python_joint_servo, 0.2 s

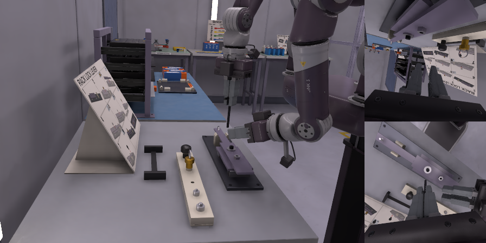R joints -30 12 24 108 0 36 -14, 357 -17 202, -1 0 -100, -70 72 1, 6. L joints 12 20 67 108 -64 -74 -15, 354 57 131, 52 -77 -38, 83 56 1, 18. Torso joints 800. Base. Camera 603 834 419, -12 -94 -31, -99 11 5
right.servo_j([-0.523, 0.215, 0.424, 1.878, 0.005, 0.632, -0.250])
right.gripper.move(0.006)
left.servo_j([0.218, 0.346, 1.168, 1.880, -1.111, -1.290, -0.254])
left.gripper.move(0.018)
torso.move(0.800)
base.move(0.000, 0.000, 0.000)

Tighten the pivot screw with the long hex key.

right.servo_j([-0.534, 0.223, 0.454, 1.898, 0.003, 0.575, -0.379])
right.gripper.move(0.000)
left.servo_j([0.214, 0.332, 1.154, 1.895, -1.103, -1.251, -0.240])
